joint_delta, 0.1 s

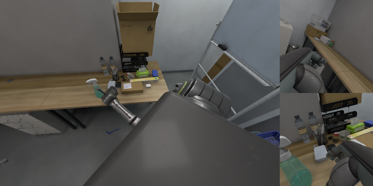R joints 14 -2 100 -34 -69 96, 704 -300 853, 68 15 -71, 22 -98 0, 113, tips 18 -10 148, 25 121 149, 4 121 149, -15 121 145, -33 120 124. L joints 5 35 112 37 -39 68, 664 351 989, 54 -71 -45, -82 -55 -13, 114, tips 18 13 147, 25 -124 148, 5 -124 149, -15 -125 145, -33 -123 122. Torso joints 785. Camera 104 -58 1511, 42 -50 -76, -77 -64 0

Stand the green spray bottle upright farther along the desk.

R497500509502496495499t500500500i500500500m500500500r500499500l500500500
